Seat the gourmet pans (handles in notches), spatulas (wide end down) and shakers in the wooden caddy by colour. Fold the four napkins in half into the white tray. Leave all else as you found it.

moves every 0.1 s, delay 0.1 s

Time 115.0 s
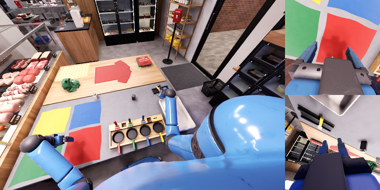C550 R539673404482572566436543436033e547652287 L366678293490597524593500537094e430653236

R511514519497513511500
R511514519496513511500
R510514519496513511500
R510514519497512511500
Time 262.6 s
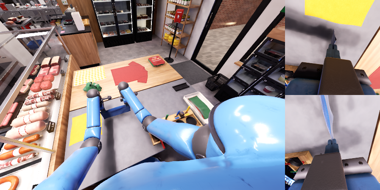C550 R465679372500600500465500594002e512635309 L417680354500600500465500594002e434636277

R500475499e499479501 L500475499e500479501
R500478500e499479500 L500478500e500480500
R500484500e500480500 L500484500e501480499
R500492500e500486499 L500492500e501486499
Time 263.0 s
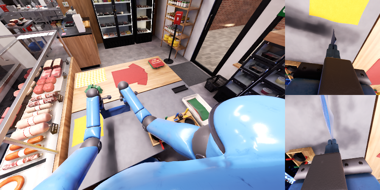C550 R464678372500600500465500594002e512635310 L417678354500600500465500594002e434636278

hold
hold
hold
hold
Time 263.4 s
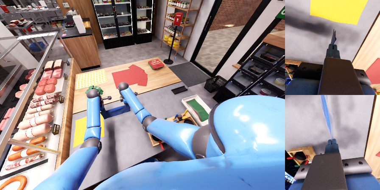C550 R465680372500600500465500594002e512635309 L417680354500600500465500594002e434637278

hold
hold
hold
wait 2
B500498499
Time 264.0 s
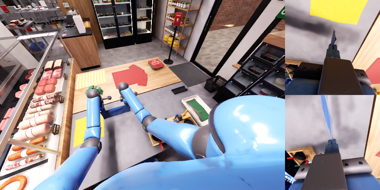C550 R464680372500600500465500594002e512635309 L417680354500600500465500594002e434637278

B502493497
B503487493
B505480490
B506473486
